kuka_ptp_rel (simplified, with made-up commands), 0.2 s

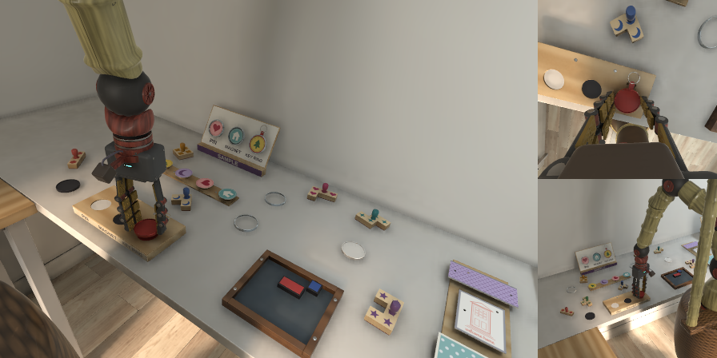R joints -24 17 40 106 0 17 4, 435 180 856, 0 0 -100, 35 -94 0, 52. Torso joints 286. Base. Camera 145 -280 1312, 72 43 -55, 57 -82 10

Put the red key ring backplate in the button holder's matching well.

PTP_REL {A1 -0.07, A2 0.69, A3 0.34, A4 -0.37, A5 -0.02, A6 -0.66, A7 0.10}
GRIP(47.8)
